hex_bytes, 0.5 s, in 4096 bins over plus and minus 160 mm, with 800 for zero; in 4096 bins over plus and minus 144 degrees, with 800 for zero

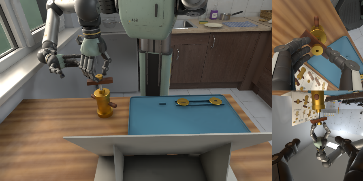R -316 335 714, 77 0 -64, 64 0 76, 80, tips 0 -50 145, 23 102 129, 0 48 147, -23 102 129. L -155 307 590, -1 100 1, 69 0 73, 33, tips 0 26 145, 23 -24 147, 0 -24 146, -23 -24 146. Base. Camera 505, -2 55 84, 100 3 0

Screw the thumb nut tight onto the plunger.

8008008008008008005DE8008008008008008008008008008008008007FF80580B800800800ECA8007647CD80084F7E780084D7EA8008557ED800800800
